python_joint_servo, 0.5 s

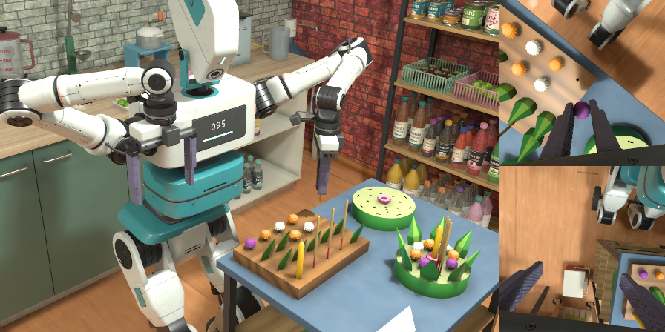R joints -12 124 49 116 -44 100 -131, 303 -278 1107, 0 0 -100, 0 100 0, 128. L joints 133 48 -117 123 -63 82 -65, 357 196 968, 0 0 -100, -76 65 -1, 26. Torso joints 293. Base. Camera 1262 -897 1752, -66 60 -46, 66 75 3
right.servo_j([-0.207, 2.167, 0.849, 2.027, -0.776, 1.753, -2.284])
right.gripper.move(0.128)
left.servo_j([2.322, 0.844, -2.043, 2.139, -1.104, 1.424, -1.128])
left.gripper.move(0.026)
torso.move(0.293)
base.move(0.000, 0.000, 0.000)

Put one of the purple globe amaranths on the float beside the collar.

right.servo_j([-0.208, 2.168, 0.850, 2.026, -0.776, 1.753, -2.285])
left.servo_j([2.341, 0.991, -2.188, 1.773, -1.178, 1.557, -1.021])
left.gripper.move(0.025)
